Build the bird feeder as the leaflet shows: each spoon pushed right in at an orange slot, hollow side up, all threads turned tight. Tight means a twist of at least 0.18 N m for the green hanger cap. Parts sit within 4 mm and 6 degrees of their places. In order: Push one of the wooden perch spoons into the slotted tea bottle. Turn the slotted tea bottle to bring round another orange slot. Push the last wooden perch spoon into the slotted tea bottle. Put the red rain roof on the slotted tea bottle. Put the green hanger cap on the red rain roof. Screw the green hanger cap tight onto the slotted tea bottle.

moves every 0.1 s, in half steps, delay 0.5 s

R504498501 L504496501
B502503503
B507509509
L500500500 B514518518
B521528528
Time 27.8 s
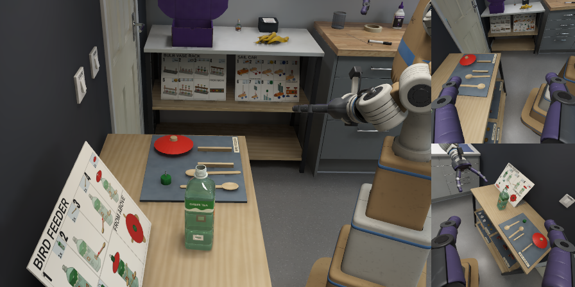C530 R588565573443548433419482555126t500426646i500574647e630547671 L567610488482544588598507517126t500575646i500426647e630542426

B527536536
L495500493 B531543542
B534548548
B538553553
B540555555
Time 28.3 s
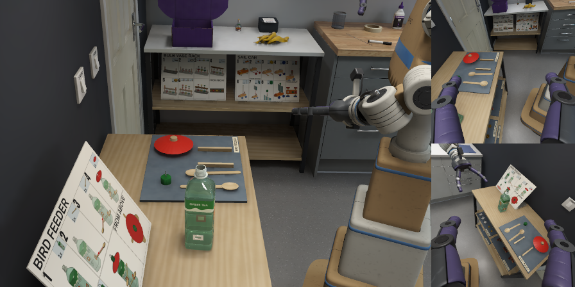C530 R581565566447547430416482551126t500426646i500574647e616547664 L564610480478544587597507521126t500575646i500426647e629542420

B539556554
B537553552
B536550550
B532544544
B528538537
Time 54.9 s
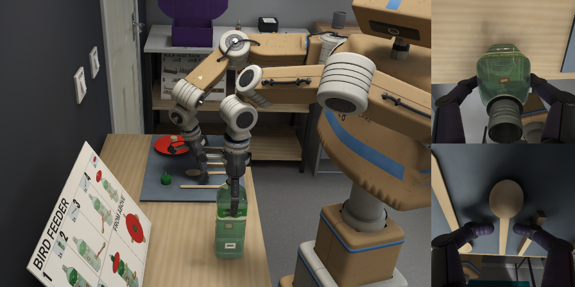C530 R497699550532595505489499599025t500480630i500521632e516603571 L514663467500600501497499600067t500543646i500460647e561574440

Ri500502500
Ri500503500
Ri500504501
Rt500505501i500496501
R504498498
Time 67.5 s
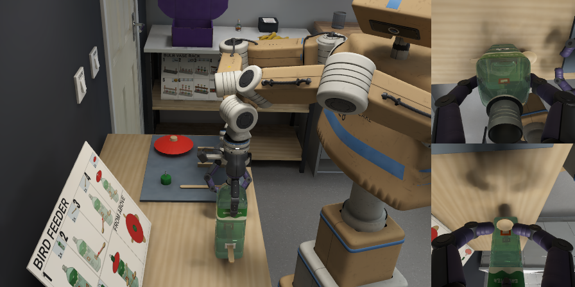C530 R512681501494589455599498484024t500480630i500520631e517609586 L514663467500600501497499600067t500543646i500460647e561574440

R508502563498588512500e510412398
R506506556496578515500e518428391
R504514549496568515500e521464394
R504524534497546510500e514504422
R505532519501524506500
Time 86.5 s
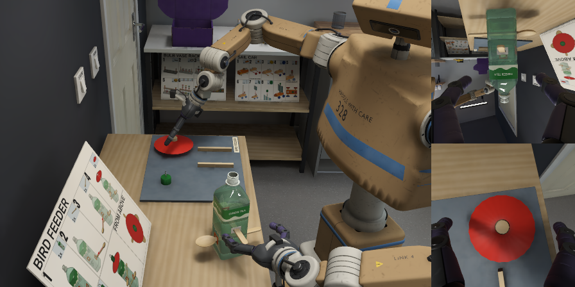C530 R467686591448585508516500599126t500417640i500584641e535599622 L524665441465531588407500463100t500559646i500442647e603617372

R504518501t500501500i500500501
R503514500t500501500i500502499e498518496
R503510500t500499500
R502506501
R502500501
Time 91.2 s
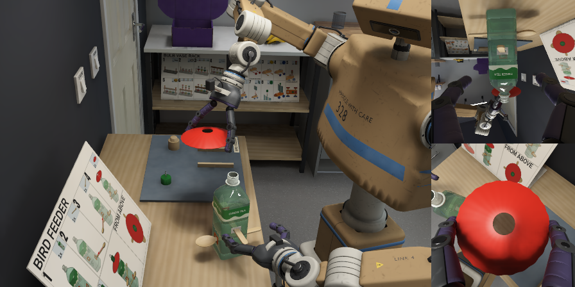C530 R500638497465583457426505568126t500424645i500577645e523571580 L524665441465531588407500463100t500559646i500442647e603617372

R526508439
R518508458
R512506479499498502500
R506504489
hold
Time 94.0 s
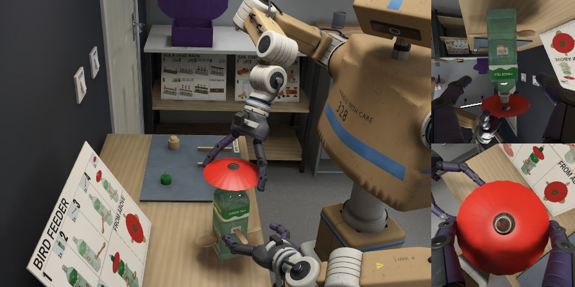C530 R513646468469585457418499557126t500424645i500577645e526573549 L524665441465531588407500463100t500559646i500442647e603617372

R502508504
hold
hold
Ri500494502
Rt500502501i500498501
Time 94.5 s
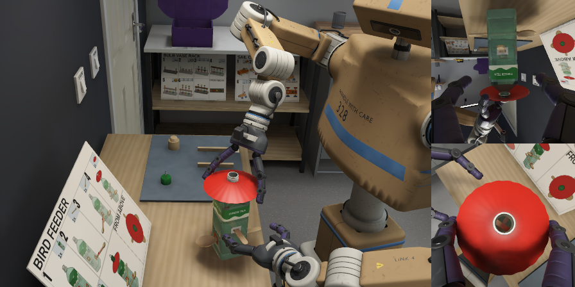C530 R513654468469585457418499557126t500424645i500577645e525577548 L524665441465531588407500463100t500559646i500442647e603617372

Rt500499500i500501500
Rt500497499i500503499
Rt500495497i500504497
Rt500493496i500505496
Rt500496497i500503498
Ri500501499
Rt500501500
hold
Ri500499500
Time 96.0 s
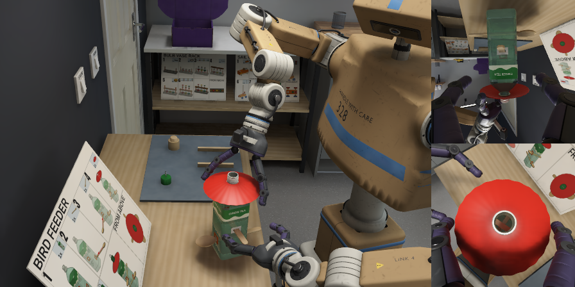C530 R513655468469585457418499557126t500418641i500581642e525577548 L524665441465531588407500463100t500559646i500442647e603617372

R502460501
R502474501
R503488502
hold
hold
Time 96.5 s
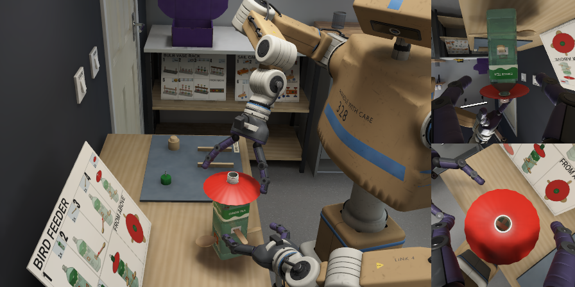C530 R513644468469584456418499557126t500418641i500581642e527571550 L524665441465531588407500463100t500559646i500442647e603617372

R501496506 L499496507 B500500501
R498496512500502500500 L497496513 B500502503
R495498522500504500500 L494498521500502500500 B500505506
R495498529500504500500 L492498527500504500500 B501507509
R493498538500504500500 L487498536500506500500 B501509512
R491498547500506500500 L482496545500506500500 B501511515
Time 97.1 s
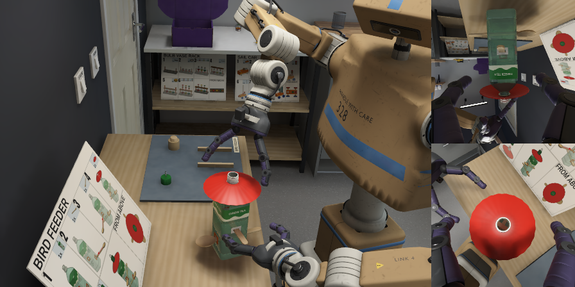C530 R513641468469585457418499557126t500418641i500581642e528570550 L524665441465531588407500463100t500559646i500442647e603617372

R489498555502508501500 L482496552500506500500 B501513517
R489496558502508501500 L482496555500506500500 B502514519
R488496560500508500500 L481496556500508500500 B502515520
R487498561500508500500 L477498558500508500500 B501516521
R486500563501508498500e494496549 L478498559499508502500 B501516521
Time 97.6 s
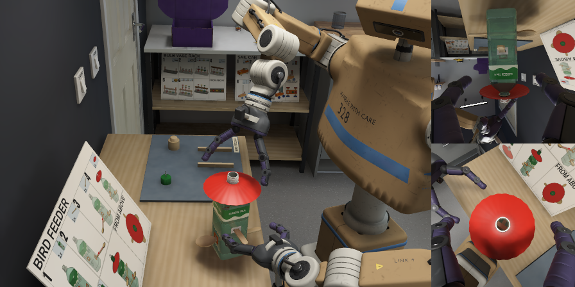C530 R513641468469584456418499557126t500418641i500581642e525569550 L523666441465531589407500464100t500559646i500442647e602619371

R489498562501508498500 L479496558499508502500 B502515520
R488498557500508500500 L480496553500506500500 B502514519
R487498551500508500500 L481498549500506500500 B501513517
R491498544500506500500 L486498543 B501511515
R494496536500504500500 L490496535500504500500 B501509512
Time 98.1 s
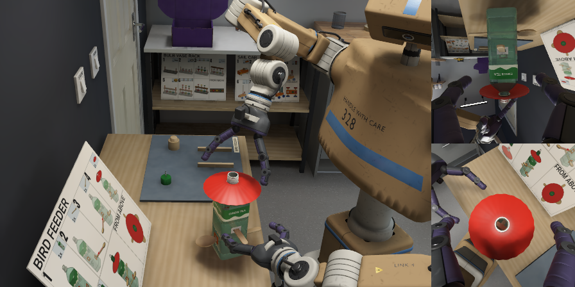C530 R513641468468584456418499558126t500418641i500581642e521568548 L523666441465531589407501463100t500559646i500442647e603621368

R496498527503504500500 L493496525500504500500 B500507509
R498498519 L495496516 B500505506
hold
L499498504
R500498503
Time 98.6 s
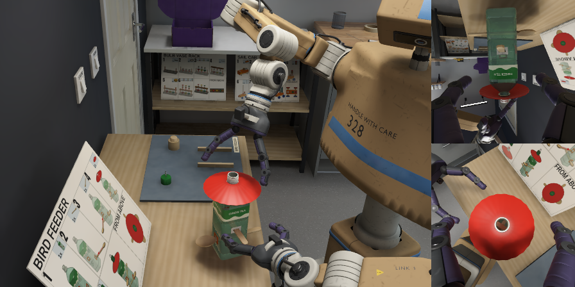C530 R513641468468584456418499557126t500418641i500581642e518568547 L524665441465530588407500463100t500559646i500442647e603622368

hold
hold
hold
R498494509500508497500t500510505i500490505 Lt500493500i500504499
R493488518499518492500t500511505
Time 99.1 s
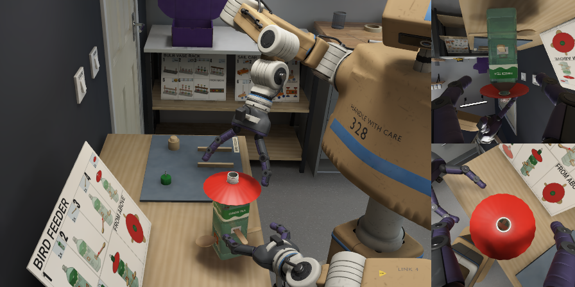C530 R513641468469585457418499557126t500418641i500581642e518568546 L524665441465530589407500463100t500559646i500442647e603622368

R484480536498538483500i500490504 Li500504500
R476474555497556475500t500506501i500489501e515474532 Li500504500
R467472576497574469500i500487500e525462543 L501498506
R460474591495588465500t500504500i500489500e524468550 L498500512t500503500i500501500
R450490598496596463500t500509500i500488500e518482545 L495502522t500497501i500509501
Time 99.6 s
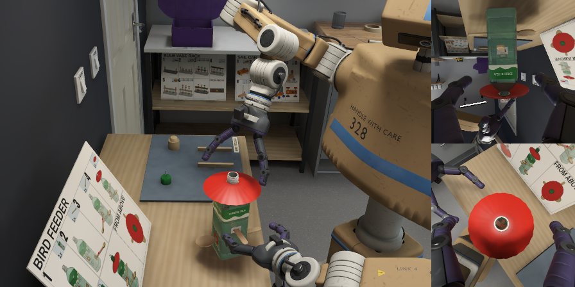C530 R513640469468586459422501562126t500425645i500575645e518568547 L524665441465530589407500463092t500554646i500445646e603622368

R440510598496596466500t500510500i500488500e505502535 L491506531t500499500i500501500
R437526595497594469500t500509500i500488500e498512529 L486510543i500499500
R437538598498594470500t500507500i500488500e494518526 L483512550
R442542595498590473500t500507500i500488500e489526520 L484512552i500498500
R447546588499584479500t500507500i500488500e483534515 L486510550
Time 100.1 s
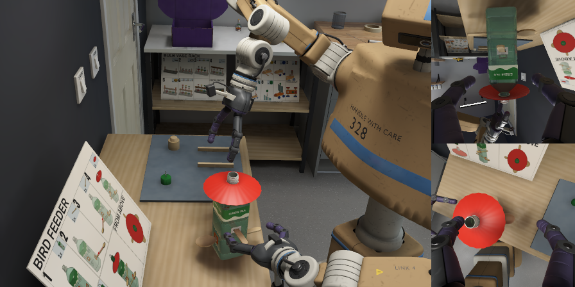C530 R503635490472593476483519597108t500434646i500559647e523561559 L523666443465530588407500463087t500553646i500449647e602623369

R444556580501580483500t500508500i500489500 L488506541
R438568578501580483500t500509500i500495500 L488506537
R435578571501576483500t500510500i500496500 L489506532
R438580565503570487500t500509500 L489504532
R448578556503562490500t500509500i500498500 L493502528
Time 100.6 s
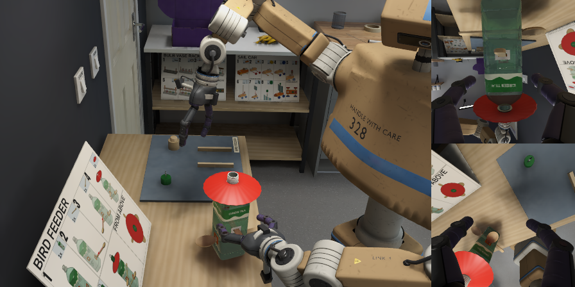C530 R486646515485599492564516575077t500448646i500541647e522567567 L518669455465530589407500463086t500552646i500449647e596626377

R461572546502550494500t500501499i500495499 L494500523
R479558527501530498500t500506499i500487498 L498498516
R493544509502514501500t500503500i500496500 L501498508
R502528501t500510499i500491498 L502498504
R504514498t500502500i500507501
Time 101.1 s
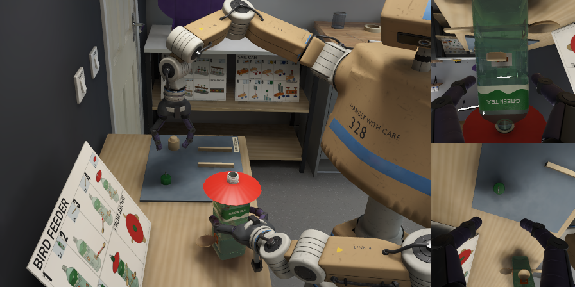C530 R470666534499600499598501518056t500461646i500534647e514581564 L514672465465530589407500463086t500552646i500449647e591628383

hold
R504500498500500500500t500497501
hold
hold
hold
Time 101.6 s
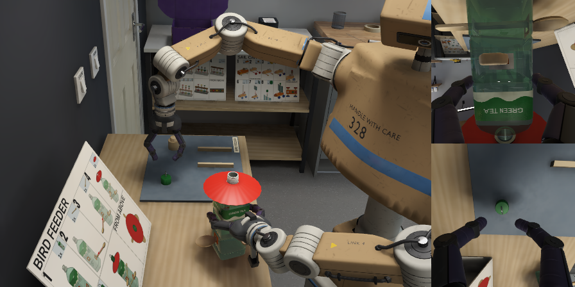C530 R466677538500600500600500503039t500469645i500525645e512588562 L513672467465530589407500463086t500552646i500449647e590629385

hold
R504494498 L506496499
R507494495 L507496498
hold
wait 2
R503502500t500501500i500499500 Lt500492500i500507500
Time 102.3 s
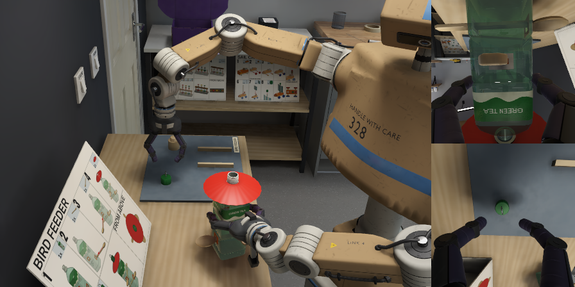C530 R466678537500600500600500503050t500466646i500533647e512588562 L513672467465531588407500463086t500552646i500449647e590629385

R503510500t500506499i500492499 Lt500497500i500503500
R502522501t500503500i500498500 Lt500492500i500511500
R500534503t500507499i500491499 Lt500493500i500505500
R500544503t500499500i500502500e492542491 Lt500493500i500505500
R499546502t500499500 Lt500504500i500503500
R502540501 Lt500498500i500513499
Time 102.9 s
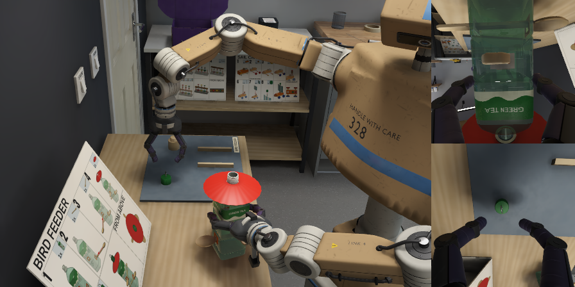C530 R466678537500600500600500503049t500467646i500532647e512589561 L514672467465531588407500463080t500548646i500452647e590629385

R503532500 Lt500491499i500523496
R503528500 Lt500485498i500525495
R503522500 L503498500t500484498i500521496
R506514499 Lt500480497i500524495
R504506498 Lt500483498i500522496
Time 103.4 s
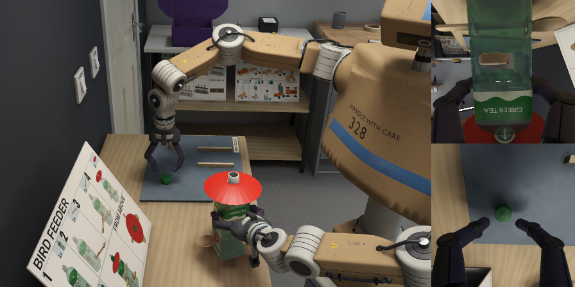C530 R466689537501600500600499503042t500470646i500529646e511597560 L514672467465531588407500463070t500545646i500457647e590629385

Lt500486499i500520497
Lt500488499i500517497
Lt500490499i500515498
R504496501 Lt500491499i500513498
Lt500491500
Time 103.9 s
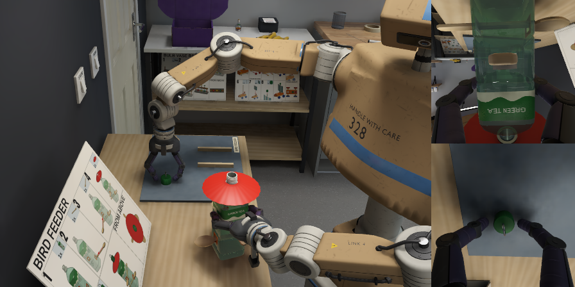C530 R465696538500600500600500503044t500470646i500530646e510601558 L513672467465530588407500463064t500543646i500463646e590629385

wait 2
Rt500505500i500496500 Lt500488499i500515498
Lt500487498i500517497
Li500518497
Rt500504500i500496500
Rt500504500i500496500 Lt500489499i500517497
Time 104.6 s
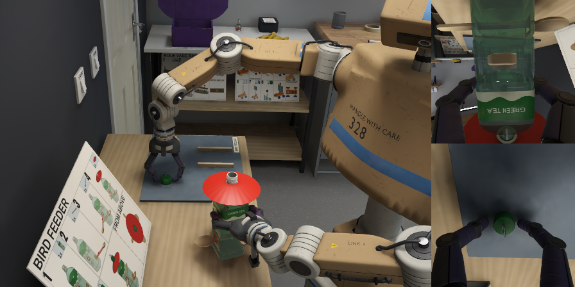C530 R465696538500600500600500503044t500470646i500530646e510601559 L513672467465530588407500463065t500544646i500462646e590629385

Rt500504500 Lt500490499i500515498
Rt500504500i500496500 Li500514498
Rt500502500i500497500 Lt500491499
Rt500508497i500488496 Li500513498
Rt500513495i500479493 Lt500491500
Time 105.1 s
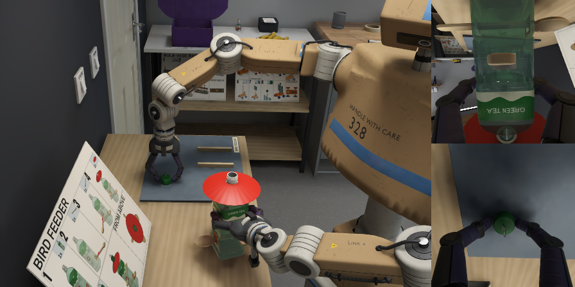C530 R465696538500600500600500503032t500477646i500525646e510601559 L513672467465530588407500463065t500543646i500462646e590629385

R506494499t500516494i500477491 Li500514498
R506488499i500476491 Lt500489499
R504474498t500516494 Lt500488499i500516498
R504460498500498500500e498492499 Lt500487499i500517498
R509446489499490502500e501478506
R516434477496476502500 Lt500488499
R525426459493458502500
R536426442490440503500
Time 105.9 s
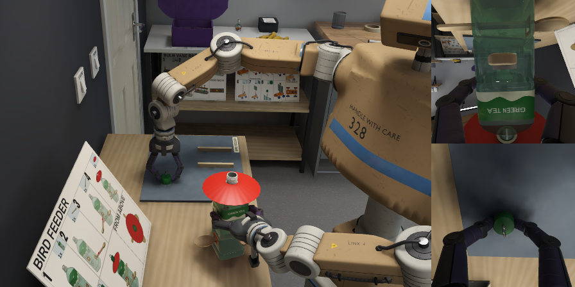C530 R466695538500600500600500503026t500480646i500522646e511600559 L513672467465530588407500463065t500544646i500462646e590629385

R546424432490424503500 Lt500490499i500516497
R554420426491414505500e511446493
R560416422492408507500e513442487
R557420428494410508500e512448479
R556420427495408506500e512448469
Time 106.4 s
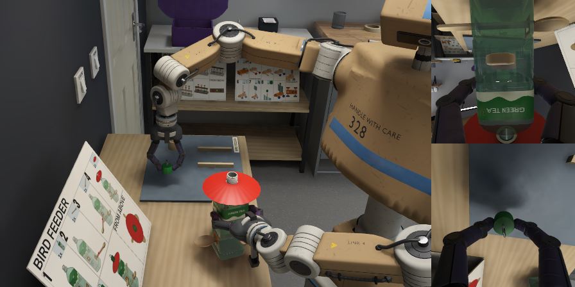C530 R469680531499600496597502526026t500480645i500522646e512590564 L513672467465530589407500463065t500543646i500462647e590629385

R557420428497404507500
R561418431498400509500
R563418437503398510500
R558424447505400509500
R551430452507402508500
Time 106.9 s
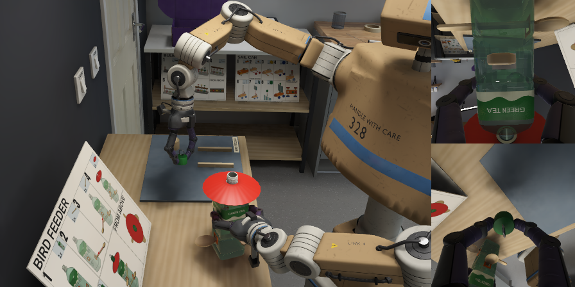C530 R482660512499599488550511586026t500480645i500522646e516576562 L514672467465530589407500463065t500543646i500462647e590629385

R545436454511406506500
R540440453513408506500
R540452450512422504500
R541468448507444503500e543470430
R543482442504468501500e538480436
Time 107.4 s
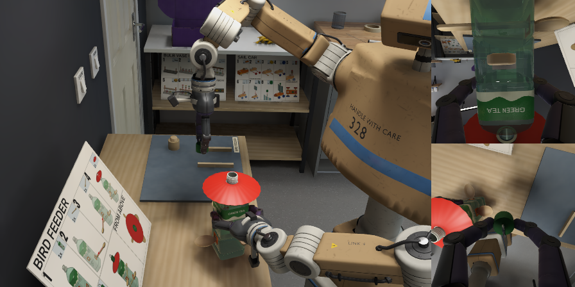C530 R497639496501599490461510592026t500480645i500522646e522561550 L514672467465530589407500463065t500543646i500462647e590629385

R547494438503486500500
R543502442
R532506457
R521504473497500500500
R513502487
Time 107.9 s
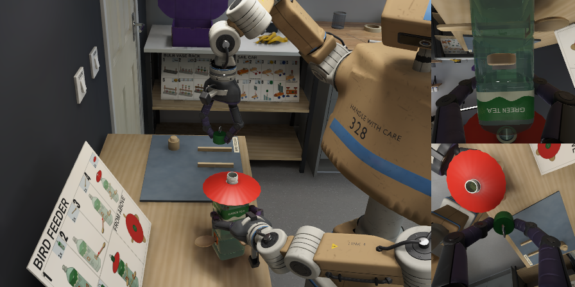C530 R507628483500600500412500547026t500480645i500522646e534551531 L514672467465530589407500463065t500543646i500462647e590629385

R507502498
hold
hold
hold
hold
